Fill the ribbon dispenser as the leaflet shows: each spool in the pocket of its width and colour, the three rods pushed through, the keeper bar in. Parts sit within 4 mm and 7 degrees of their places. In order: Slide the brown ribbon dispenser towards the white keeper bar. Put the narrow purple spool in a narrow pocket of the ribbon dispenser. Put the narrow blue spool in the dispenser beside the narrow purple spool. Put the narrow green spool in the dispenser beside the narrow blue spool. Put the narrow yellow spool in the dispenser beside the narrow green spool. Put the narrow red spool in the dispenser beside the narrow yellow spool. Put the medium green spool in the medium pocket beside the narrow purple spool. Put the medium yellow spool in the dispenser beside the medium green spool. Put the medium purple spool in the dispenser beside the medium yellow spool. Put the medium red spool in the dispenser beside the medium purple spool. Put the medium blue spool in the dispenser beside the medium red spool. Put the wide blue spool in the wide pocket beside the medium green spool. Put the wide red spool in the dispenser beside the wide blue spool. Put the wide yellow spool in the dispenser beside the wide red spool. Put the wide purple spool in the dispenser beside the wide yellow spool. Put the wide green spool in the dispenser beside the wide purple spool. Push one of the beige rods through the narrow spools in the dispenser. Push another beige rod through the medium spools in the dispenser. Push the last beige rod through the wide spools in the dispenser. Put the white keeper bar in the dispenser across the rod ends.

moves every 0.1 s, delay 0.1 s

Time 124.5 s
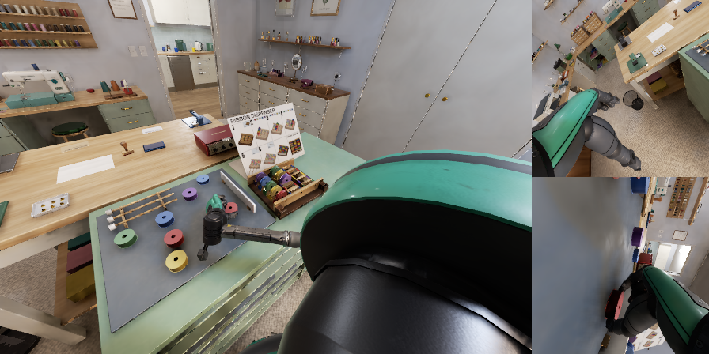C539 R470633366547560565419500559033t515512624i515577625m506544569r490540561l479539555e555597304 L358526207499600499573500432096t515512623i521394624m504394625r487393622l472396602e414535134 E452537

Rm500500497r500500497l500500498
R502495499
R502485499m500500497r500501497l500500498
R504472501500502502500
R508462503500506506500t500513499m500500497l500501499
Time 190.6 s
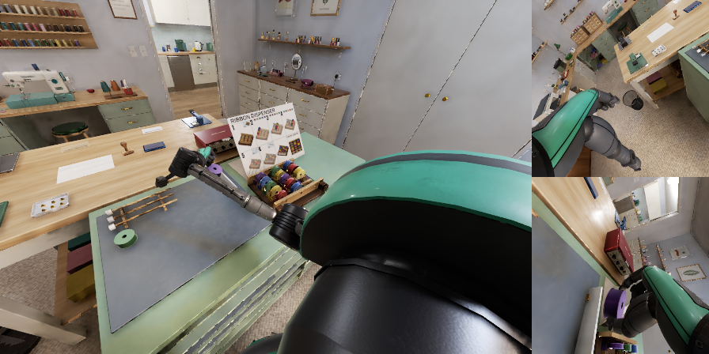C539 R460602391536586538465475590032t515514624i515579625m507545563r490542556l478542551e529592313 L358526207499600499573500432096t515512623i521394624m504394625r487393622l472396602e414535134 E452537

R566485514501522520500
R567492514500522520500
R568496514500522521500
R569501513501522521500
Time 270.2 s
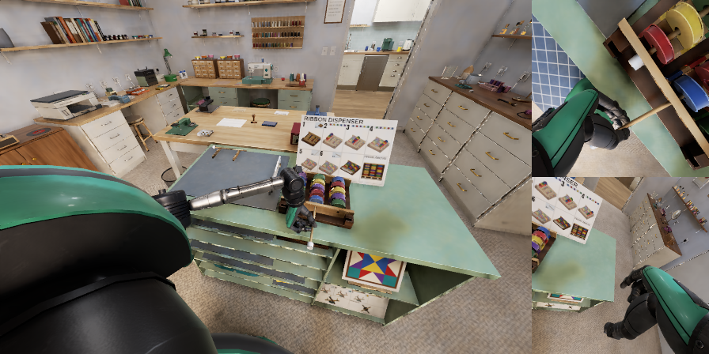C540 R618550292500600500559500581046t515505624i515589626m507544574r490540566l478539560e599492181 L537636346573564476563424487005t515465625i524446626m506445625r490459562l478460556e439581315 E536538

L505500519
L504499519
L504499518
L504500517
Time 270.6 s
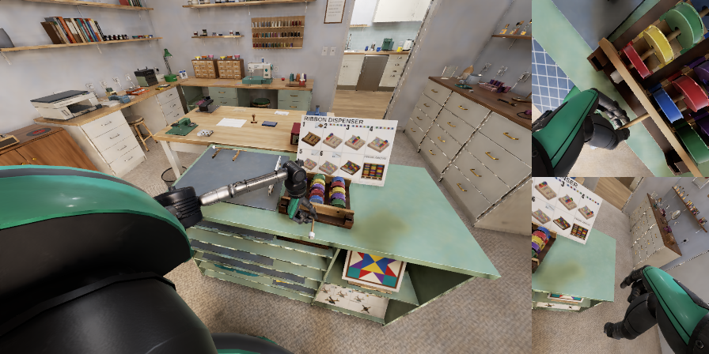C540 R618550292500600500559500581046t515505624i515589626m507544574r490540566l478539560e599492181 L539636355573564476563424487005t515465625i524446626m506445625r490459562l478460556e444580317 E536538

L504500514
L501500507
hold
hold
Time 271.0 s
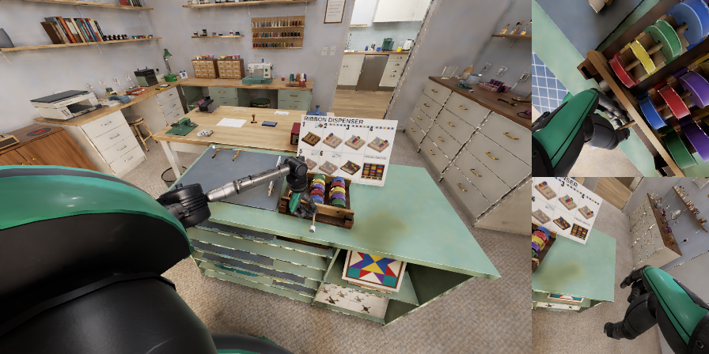C540 R618550292500600500559500581046t515505624i515589626m507544574r490540566l478539560e598492181 L541636359573564476563424487005t515465625i524446626m506445625r490459562l478460556e448579317 E536538

Lt501495499i499502500m500501500r500500499
Lt500498500i500501500
Lt500501500i500499500m500499500r500500501
Lt500502500r500500501
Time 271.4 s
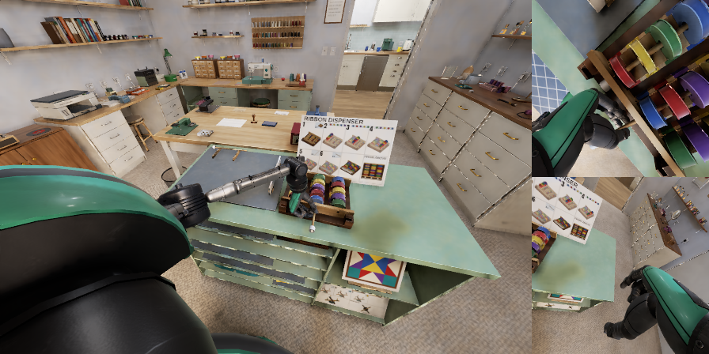C540 R618550292500600500559500581046t515505624i515589626m507544574r490540566l478539560e599492181 L541636359573564477563424487006t515465625i524445626m506444625r490459561l478460556e448579317 E536538

Lt500502500i500498500m500498500
Lt500503500i500497500m500497500
Li500496500m500496500
Lt500501500i500495500r500500501l500500502
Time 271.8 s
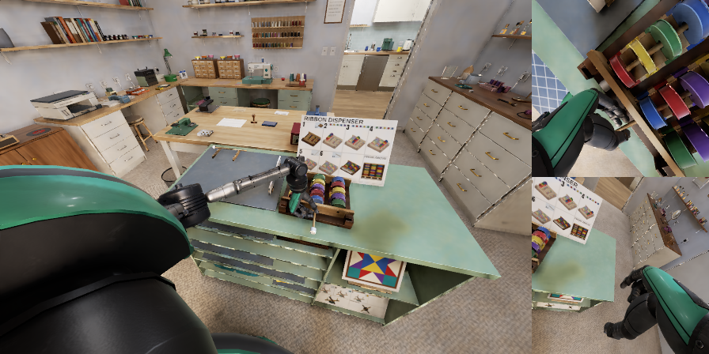C540 R618550292500600500559500581046t515505624i515589626m507544574r490540566l478539560e599492181 L541636359573564477563424487012t515468625i524442626m506441625r490459562l478460556e448579317 E536538

Lr500500502
hold
L497499498i499500499r500500502l500500502
L492496495r500500502
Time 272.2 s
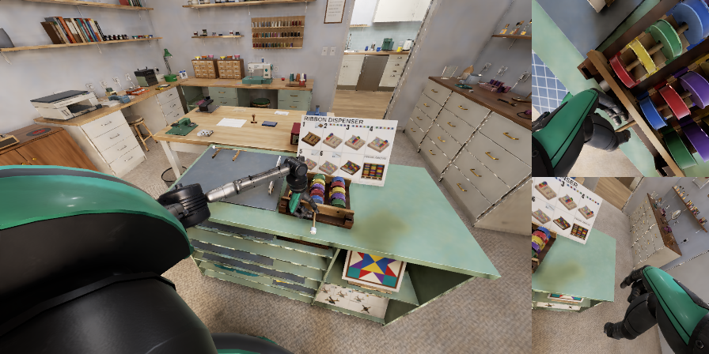C540 R618550292500600500559500581046t515505624i515589626m507544574r490540566l478539560e599492181 L541636359573564477563424487014t515468625i524439626m506439625r490459564l478460558e447579317 E536538

L485492489
L482492476501501499500
L482494462502502499500r500500501l501501501
L484497453503502499500t500499499e482502494
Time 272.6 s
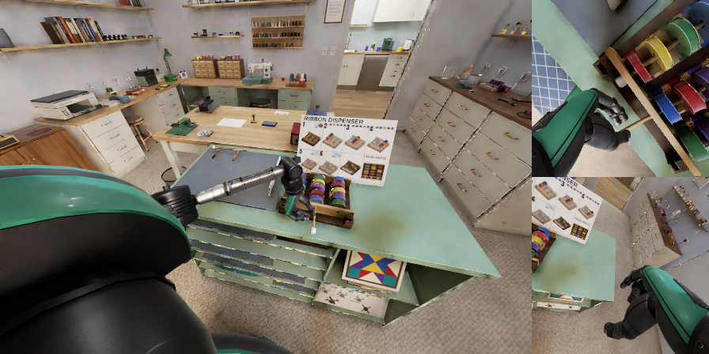C540 R618550292499600500559500581046t515505624i515589626m507544574r490540566l478539560e599492181 L535633349573564477563424485014t515468625i523439625m506439625r490459565l478460559e437580315 E536538

L487499451503501499500
L492503459502501499500
L498506470501501499500
L504508483
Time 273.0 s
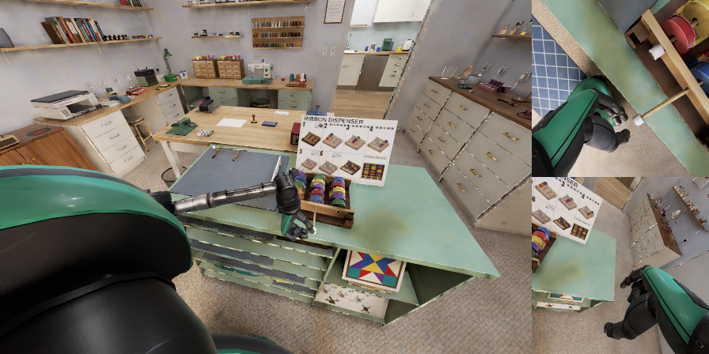C540 R618550292499600500559500581046t515505624i515589626m507544574r490540566l478539560e599492182 L532633333573564478561423481013t515467624i523439625m506439625r490459566l479461560e428580312 E536538

L508509492500501500500
L505506497
L501502498
hold
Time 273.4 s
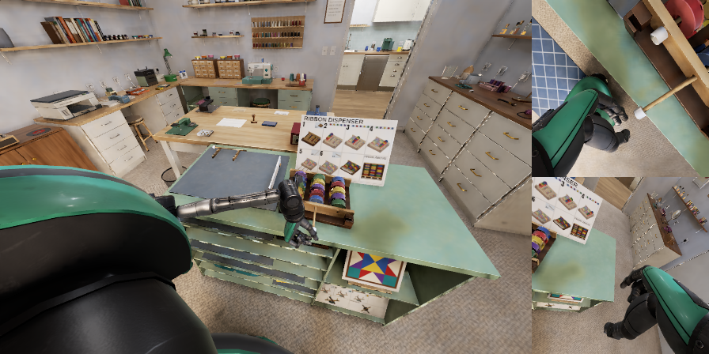C540 R618550292499600500559500581046t515505624i515589626m507544574r490540566l478539560e598492181 L534635331573564477561423480013t515467624i523439625m506439625r490459566l479461560e430582311 E536538

hold
L501500506
L504499514500499500500
L506498519
L506499521
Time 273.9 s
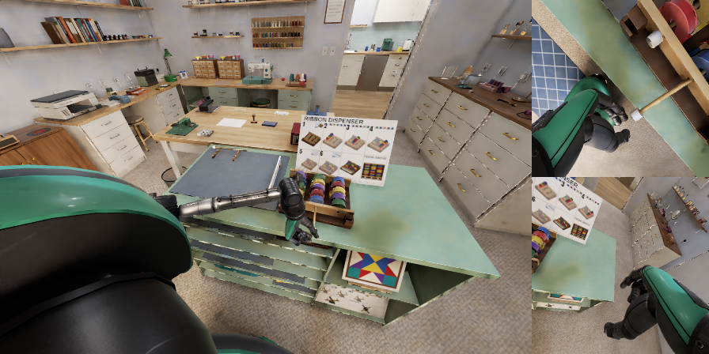C540 R618550292500600500559500581046t515505624i515589626m507544574r490540566l478539560e599492181 L535635335573564477561423481013t515467624i523439625m506439625r490459566l479461560e433582313 E536538

L506499523
L505500523
L505499522
L505499522
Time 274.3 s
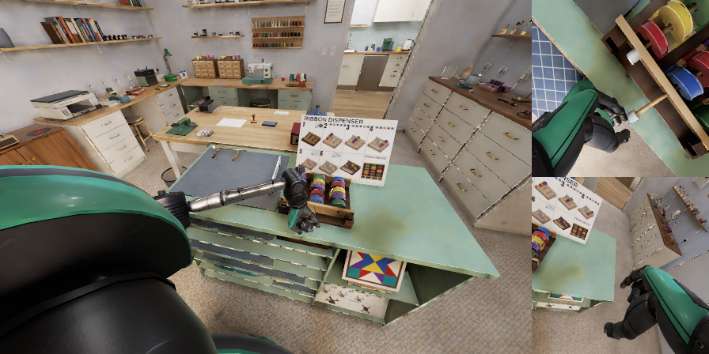C540 R618550292500600500559500581046t515505624i515589626m507544574r490540566l478539560e599492181 L538635345573564477561423481013t515467624i523439625m506439625r490459566l479461560e439581315 E536538

L505500520
L504500518
L503499514
L501499511
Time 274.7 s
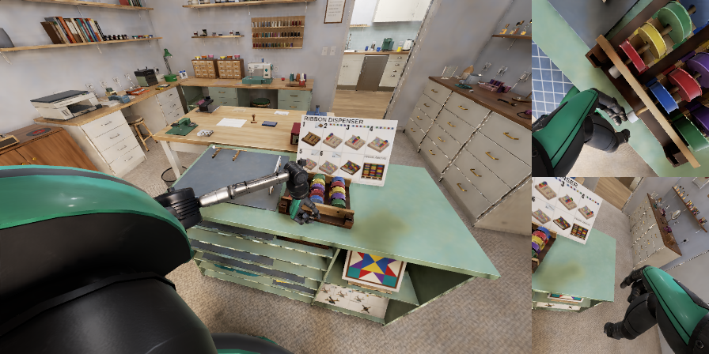C540 R618550292500600500559500581046t515505624i515589626m507544574r490540566l478539560e599492181 L541634353573564477561423481013t515467624i523439625m506439625r490459566l479461560e444580316 E536538

L501500509
L501500509
hold
L499500501
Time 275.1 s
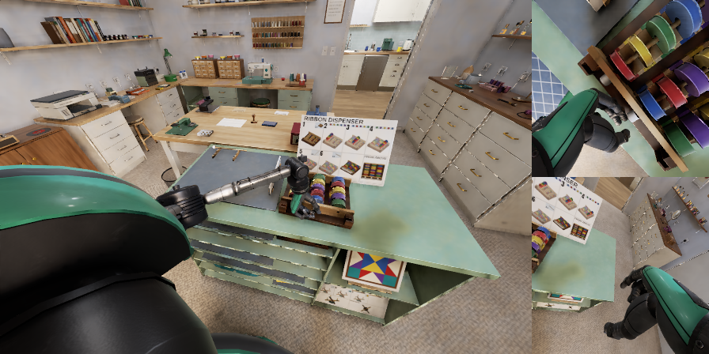C540 R618550292500600500559500581046t515505624i515589626m507544574r490540566l478539560e599492181 L542634358573564477561423481013t515467624i523439625m506439625r490459566l479461560e447580317 E536538

hold
hold
L497496493t500504500i500496500m500496500
L495490488t500505500i500493500m500495500e509495504
L495479490i500495500
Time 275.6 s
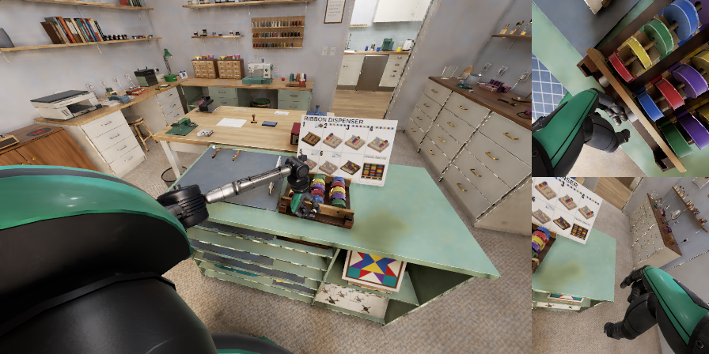C540 R618550292499600500559500581046t515505624i515589626m507544574r490540566l478539560e599492181 L542633356573564478561423481016t515469624i523438625m506438625r490459566l479461560e445579317 E536538

L496468494
L494463493
L492465491
L492474490
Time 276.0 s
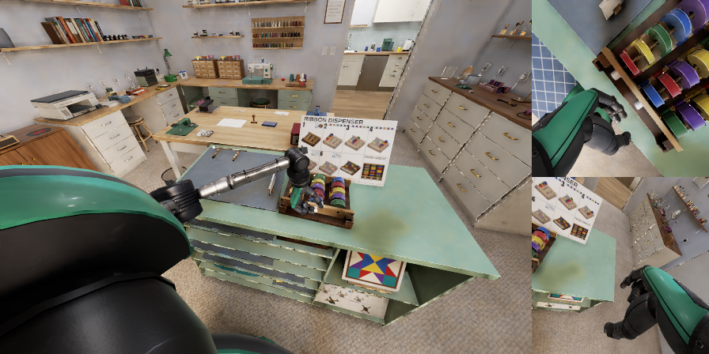C540 R618551292499600500559500581046t515505624i515589626m507544574r490540566l478539560e599492181 L540620354573564478561423481023t515472624i523434625m506434625r490459566l479461560e441576319 E536538

L494483492
L496492495
hold
hold
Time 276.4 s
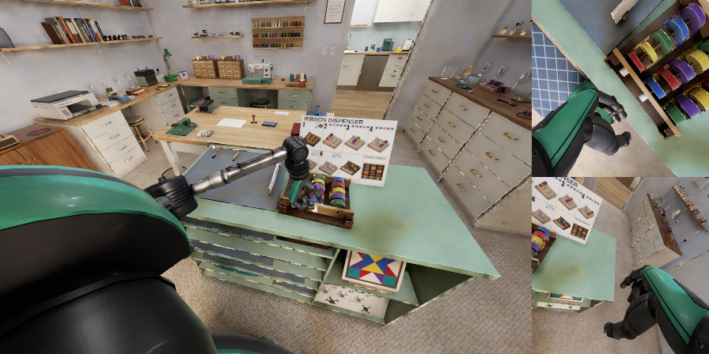C540 R618551292500600500559500581046t515505624i515589626m507544574r490540566l478539560e599492181 L539613351573564478561423481023t515472624i523434625m506434625r490459566l479461560e440575319 E536538

hold
B500501499
B499506496
B497513491
B496519485
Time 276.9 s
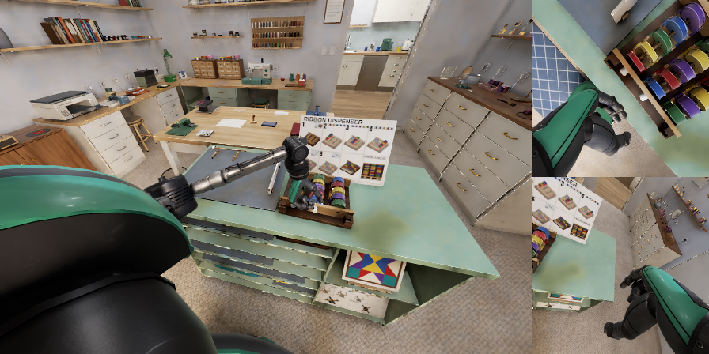C540 R618551292499600500559500581046t515505624i515589626m507544574r490540566l478539560e596492182 L538613351573565478562424481023t515472624i523434625m506434625r490459566l479461560e438575320 E536538

B495525480
B494532476
B493538472
B493542468
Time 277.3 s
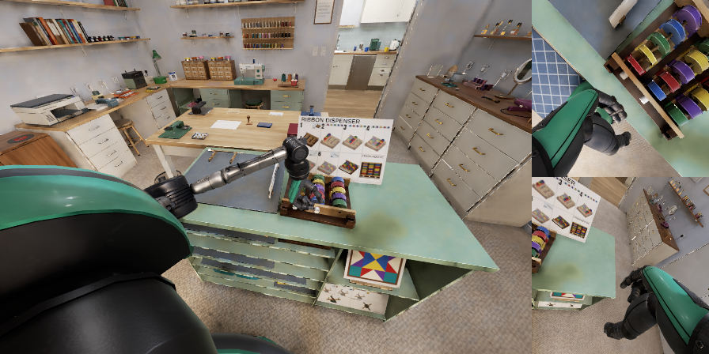C540 R618551292499600500559500581046t515505624i515589626m507544574r490540566l478539560e596492181 L538613351573564478562423481023t515472624i523434625m506434625r490459566l479461560e439575321 E536538

B492546465
B491550462
B490553460
B490555458
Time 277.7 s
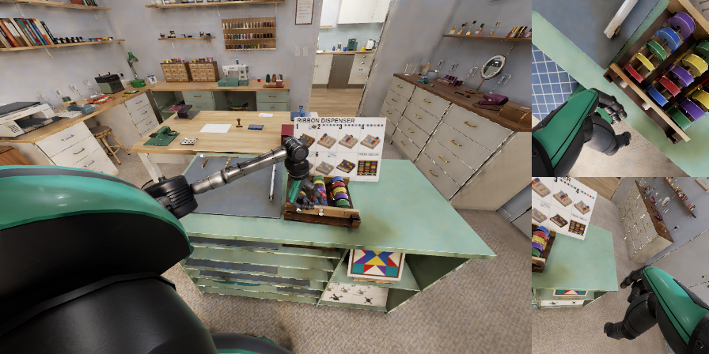C540 R618551292499600500559500581046t515505624i515589626m507544574r490540566l478539560e595492181 L538613351573564478562423481023t515472624i523434625m506434625r490459566l479461560e438575322 E536538

B490556458
L498501499 B491556458
B491555458
B488557458
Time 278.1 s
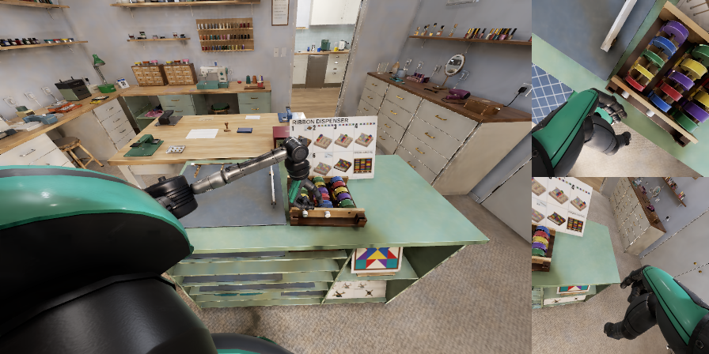C540 R619550292500600500559500581046t515505624i515589626m507544574r490540566l478539560e600493181 L540613351574564478561423481023t515472624i523434625m506434625r490459566l479461560e444576322 E536538

B489554461
B492548464
B493542467
B494538470
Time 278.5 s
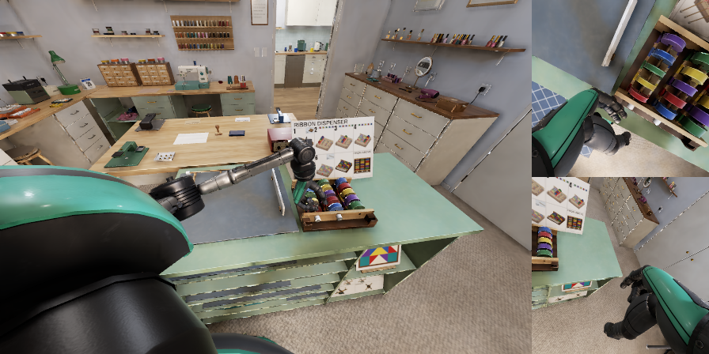C540 R624551291500600500559500581046t515505624i515589626m507544574r490540566l478539560e606495180 L545614351574564478561423481023t515472624i523434625m506434625r490459566l479461560e451576320 E536538

B495534474
B495529478
L499500498 B495522483
R505501496 B497515488
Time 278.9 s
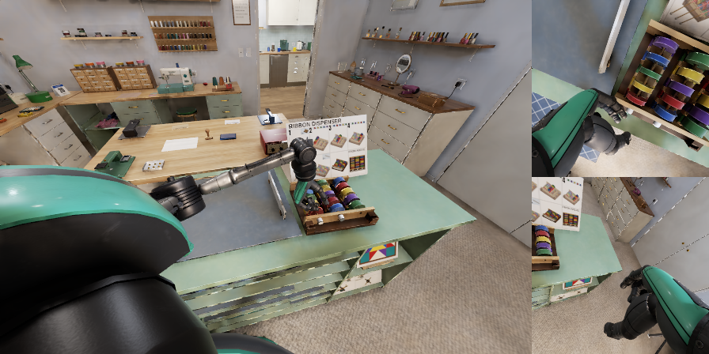C540 R624551291500600500559500581046t515505624i515589626m507544574r490540566l478539560e607495180 L545614350574564478561423481023t515472624i523434625m506434625r490459566l479461560e452576319 E536538

B499508494
hold
hold
hold
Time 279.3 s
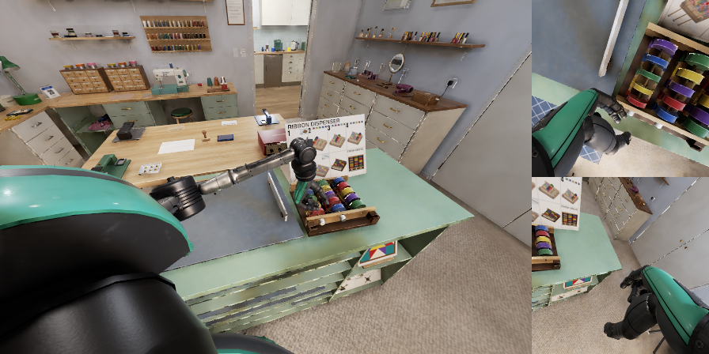C540 R624551291499600500559501581046t515505624i515589626m507544574r490540566l478539560e607495180 L545614350573564478561423481023t515472624i523434625m506434625r490459566l479461560e451576319 E536538

hold
hold
hold
hold
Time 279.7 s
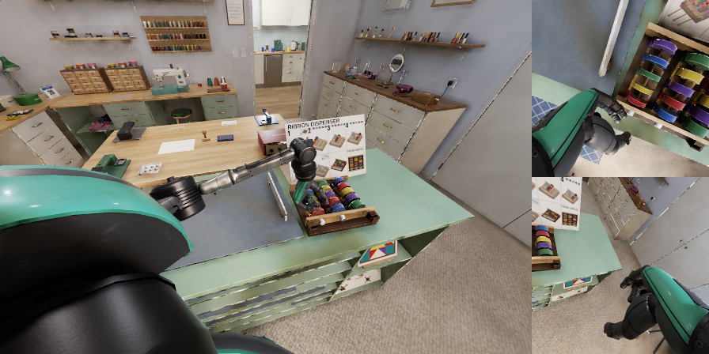C540 R624551291500600500559500581046t515505624i515589626m507544574r490540566l478539560e608495181 L545614351574564478561423481023t515472624i523434625m506434625r490459566l479461560e451576319 E536538

hold
hold
hold
R498501498500500500500 L491499502501502501500
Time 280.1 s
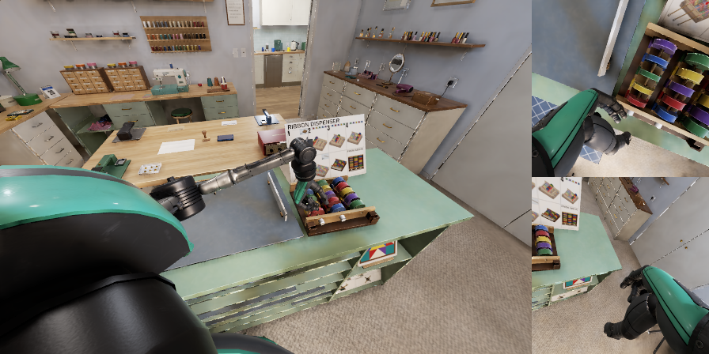C540 R624551291499600500559501581046t515505624i515589626m507544574r490540566l478539560e607495181 L545614351574564478561423481023t515472624i523434625m506434625r490459566l479461560e451576319 E536538

L481499507503504503500
L468499514505507505500
L457500519507509506500
L448500523508511507500
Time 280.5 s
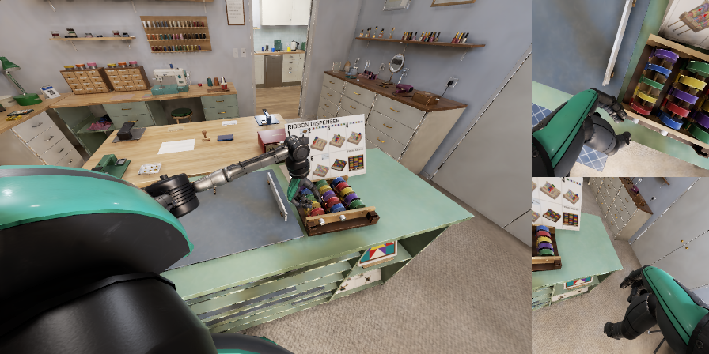C540 R623551292499600500558501581046t515505624i515589626m507544574r490540566l478539560e607494181 L535614355569569476563427473023t515472624i523434625m506434625r490459566l479461560e443573319 E536538

L443500525508512508500
L440500526509513509500
L440501527509513509500
L440502527509513509500e470476495
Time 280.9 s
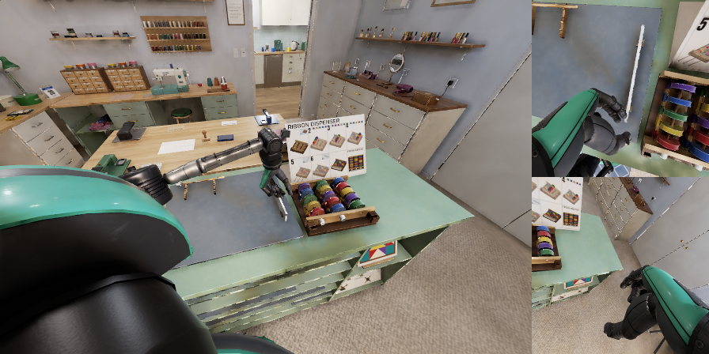C540 R623551292499600500558501581046t515505624i515589626m507544574r490540566l478539560e607495181 L510614367556579474564439453023t515472624i523434625m506434625r490459566l479461560e428564318 E536538

L440503527509512509500
L440503526510512509500
L440504525509513509500
L440504525509513509500
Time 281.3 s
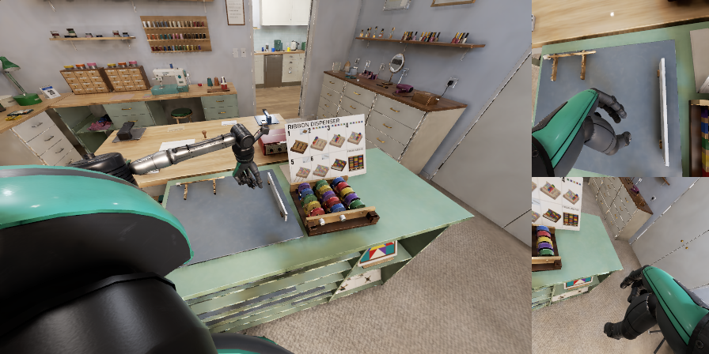C540 R623551292499600500558501581046t515505624i515589626m507544574r490540566l478539560e607495181 L484615379540588476560455434023t515472624i523434625m506434625r490459566l479461560e415554314 E536538

L440505526510512509500
L440506526510512509500
L440507525509512509500
L440507524509512508500
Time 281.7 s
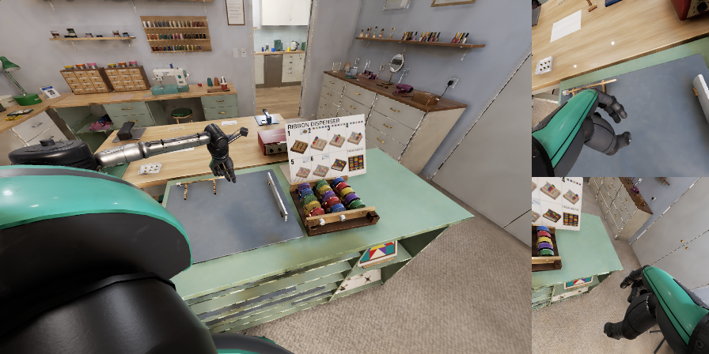C540 R623551292499600500558501581046t515505624i515589626m507544574r490540566l478539560e607495181 L458618391524595481550471419023t515472624i523434625m506434625r490459566l479461560e408544310 E536538

L440507524510513508500
L440508524510513509500
L441509523510512509500
L447509520509510508500
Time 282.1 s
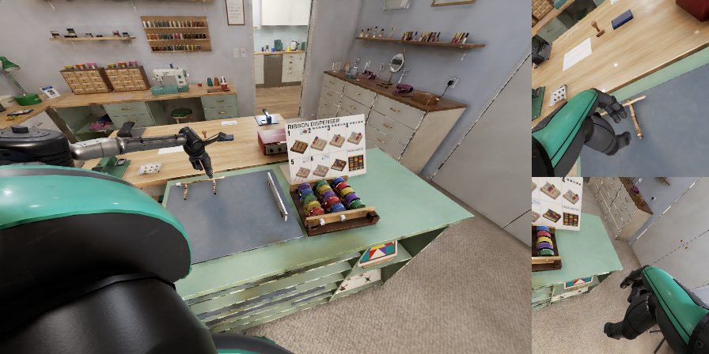C540 R623551292499600500558501581046t515505624i515589626m507544574r490540566l478539560e607495181 L433621403510599490536487408023t515472624i523434625m506434625r490459566l479461560e405539307 E536538

L455507517508509506500
L468506510506507504500
L480503505505504503500
L491501500
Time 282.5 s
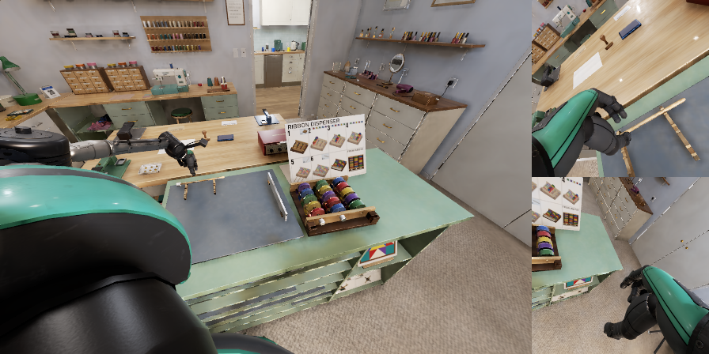C540 R623551292499600500558501581046t515505624i515589626m507544574r490540566l478539560e607495181 L415624411501600498524498403023t515472624i523434625m506434625r490459566l479461560e405540307 E536538

L498499497502500501500
L501498496
hold
L501499496
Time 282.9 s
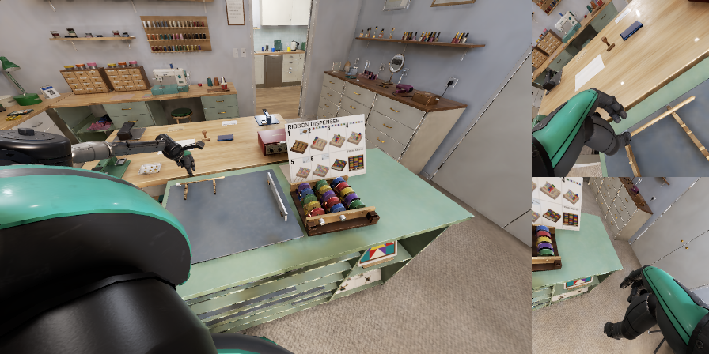C540 R623551292499600500558501581046t515505624i515589626m507544574r490540566l478539560e607495181 L414625412500600499524499403023t515472624i523434625m506434625r490459566l479461560e405541307 E536538

L501505496
L500512496
L500519496501499501500
L500521497
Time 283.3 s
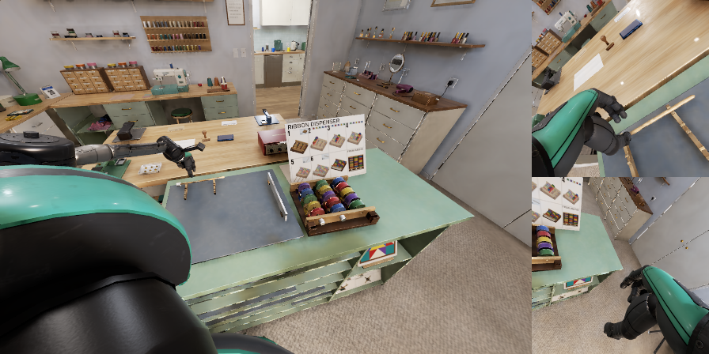C540 R623551292499600500558501581046t515505624i515589626m507544574r490540566l478539560e607495181 L414629412500600500524499403023t515472624i523434625m506434625r490459566l479461560e406545308 E536538

L501519496
L501515496
L500511495
L500507495
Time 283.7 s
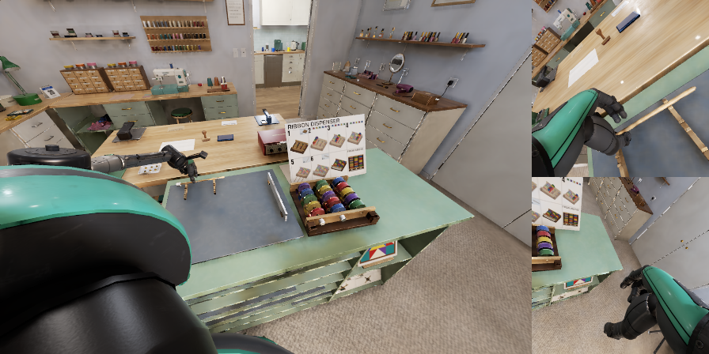C540 R623551292499600500558501581046t515505624i515589626m507544574r490540566l478539560e607495181 L414638412500600500524500403023t515472624i523434625m506434625r490459566l479461560e408551309 E536538

L501503495
L501499495
hold
hold
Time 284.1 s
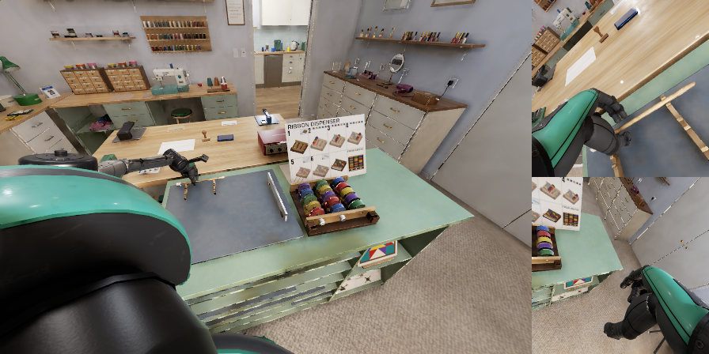C540 R623551292499600500558501581046t515505624i515589626m507544574r490540566l478539560e607495181 L414640412500600500524500403023t515472624i523434625m506434625r490459566l479461560e409552309 E536538

hold
hold
L500496495
L500496494
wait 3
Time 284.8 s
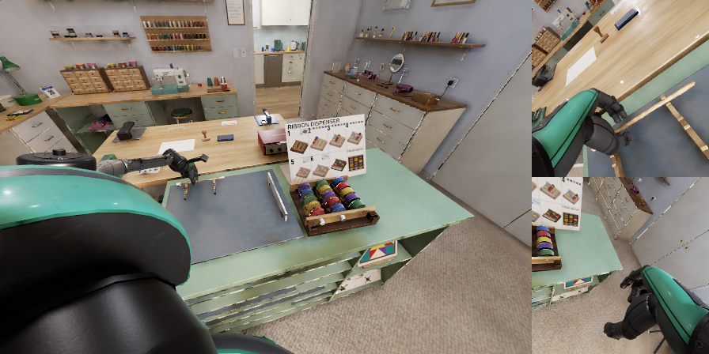C540 R623551292499600500558501581046t515505624i515589626m507544574r490540566l478539560e607495181 L414640412500600500524500403023t515472624i523434625m506434625r490459566l479461560e408552309 E536538

Lt500496500i500504500m500505500
hold
Lm500505500
Lt500497500i500504500m500505500
Lt500497500m500505500
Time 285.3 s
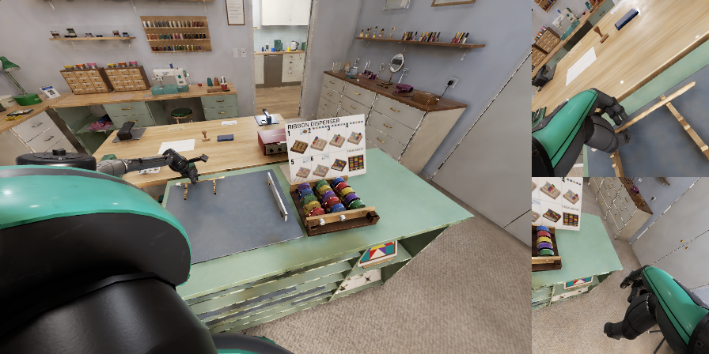C540 R623551292499600500558501581046t515505624i515589626m507544574r490540566l478539560e607495181 L414640412500600500524500403014t515468624i523438625m506440625r490459566l479461560e408552309 E536538

Li500504500m500505500
Lt500497500i500504500m500505500
Lt500497500i500504500m500505500
Lt500497500i500504500m500500499
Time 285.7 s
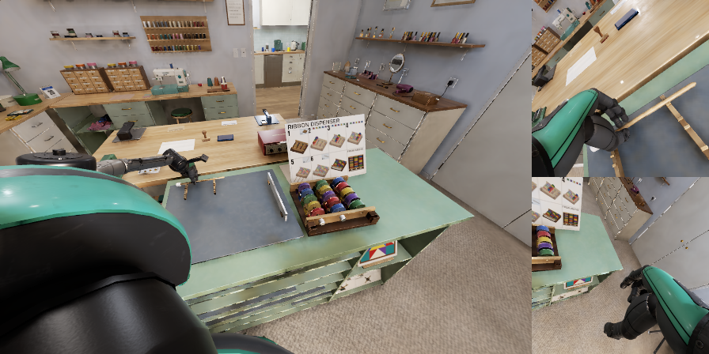C540 R623551292499600500558501581046t515505624i515589626m507544574r490540566l478539560e607495181 L414639412500600500524500403006t515465624i523443625m507445626r490459566l479461560e408552309 E536538

Lt500501500i500504500m500500499
Li500504500
Lt500498500i500500499m500502500
Lt500495499i499501499m499503499r500500498l500499498
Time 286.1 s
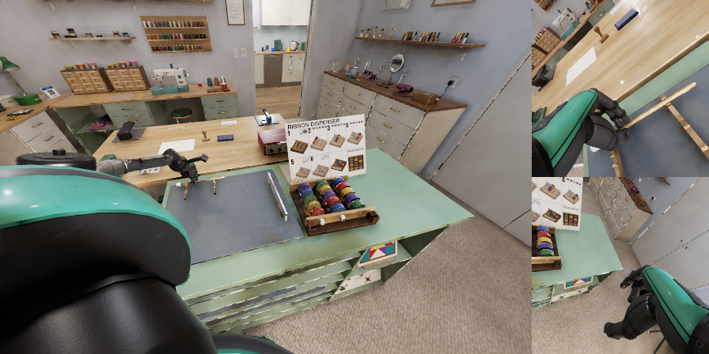C540 R623551292499600500558501581046t515505624i515589626m507544574r490540566l478539560e607495181 L413639412500600500524500403006t515466624i524445626m507445625r490459566l479461560e408551309 E536538

Lr500500497l501500497
Li500502500
Lr500500497l500500497
hold
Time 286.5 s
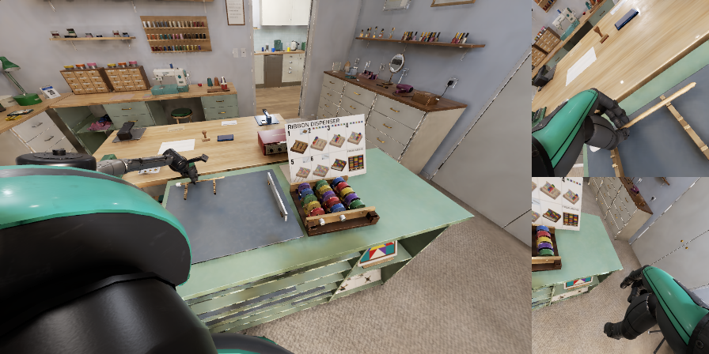C540 R623551292499600500558501581046t515505624i515589626m507544574r490540566l478539560e607495181 L414639412500600500524500403004t515464624i524445626m506445625r490460562l479461556e408552309 E536538

Lm500503499r500499498
hold
L500491495
L500482495
L506472492500498500500
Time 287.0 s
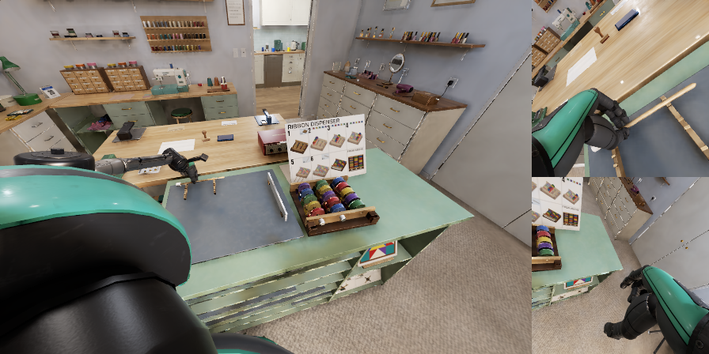C540 R623551292499600500558501581046t515505624i515589626m507544574r490540566l478539560e607495181 L414637412500600500524500403000t515462623i524446625m506447625r490459561l478461555e407549308 E536538

L516465486499496498500t500498500l501499500
L530467478497494496500t500501501i500501500m501501501r500501505l501500504
L544478470495492495500t500498501i500503500m501502501
L553488465494491494500t500498501l500501504
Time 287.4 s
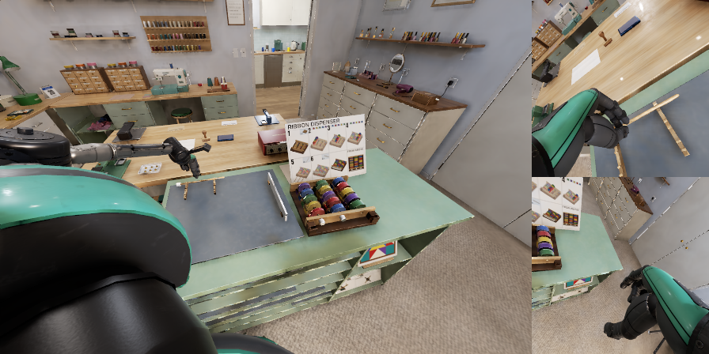C540 R623551292499600500558501581046t515505624i515589626m507544574r490540566l478539560e607495181 L425626404505600495532494405000t515461624i524447625m507448625r490460565l479461558e404538307 E536538

L556492464493490493500t500496500m500501500
L557493464493490493500t500497499m499502499
L543495473494493494500t500495498i499503499m499503498r500500498l500499498
L520497486497497497500r500500497l501500497
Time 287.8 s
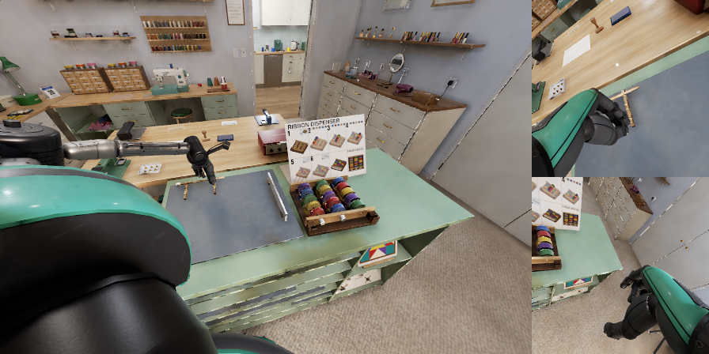C540 R623551292499600500559501581046t515505624i515589626m507544574r490540566l478539560e607494181 L447624391514598488543483411000t515459624i524449625m506449625r490460566l479461559e404537307 E536538

Lm500502499
L500499498r500500497l500500498
R498501498500500500500 L499500497
L494498501501501501500t501500500i500498501m500498500r500500499
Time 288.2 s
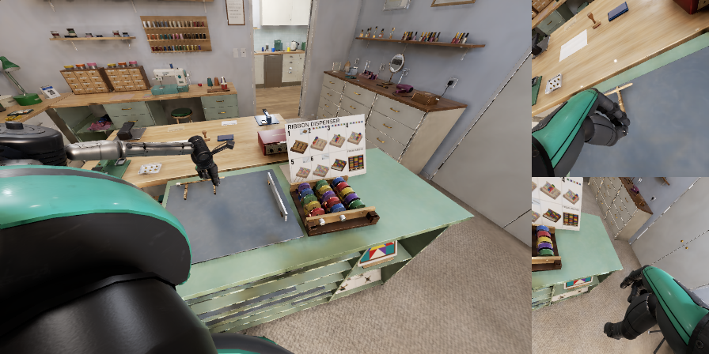C540 R623551292499600500558501581046t515505624i515589626m507544574r490540566l478539560e607494181 L448624390516598487543481412000t515459624i523450625m506450625r490460562l479461556e404538307 E536538

L486497506502503502500t500507500i501491501m500491500r500500502l500500502
L475496514504505503500t500512501i501488501m500489500l501501503
L465496519505506504500t500512500i500487500m500487500
L456497524506507505500r500500502l500500502
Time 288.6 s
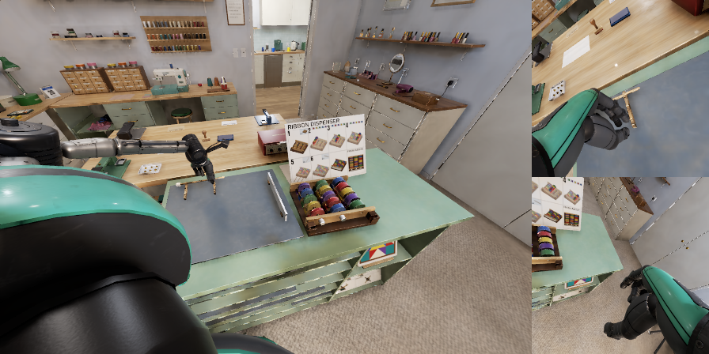C540 R622552292499600500558501581046t515505624i515589626m507544574r490540566l478539560e607494181 L438623397511599490538487408015t515468625i524439626m506439625r490460564l479461559e404536306 E536538

L451500527507508506500r500500502
L453503525507508506500
L460504521506507505500
L472504514505505504500
